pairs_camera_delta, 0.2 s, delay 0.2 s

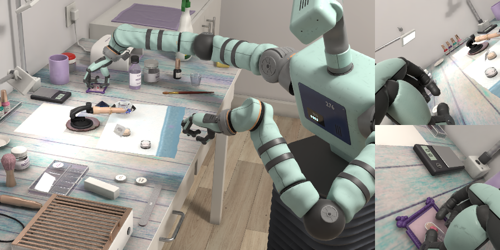R -313 -125 2080, -2 95 30, -98 4 -18, 9, tips 15 24 91, 14 55 92, 5 36 62. L 12 35 1554, -38 63 67, 87 49 4, 6, tips 15 -26 91, 15 -53 92, 6 -36 62. Camera 855, 4 -89 -46

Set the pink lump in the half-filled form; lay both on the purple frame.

R: position x=+5 y=-43 z=-23 rotation rx=+0.4 ry=-0.7 rz=+2.6 grip=+9 thumb thumb_x=-1 thumb_y=-6 thumb_z=+0 index index_x=+0 index_y=+6 index_z=+0 middle middle_x=+0 middle_y=+0 middle_z=+0 | L: position x=+0 y=+0 z=+0 thumb thumb_x=+0 thumb_y=+0 thumb_z=+0 index index_x=+0 index_y=+0 index_z=+0 middle middle_x=+0 middle_y=+0 middle_z=+0
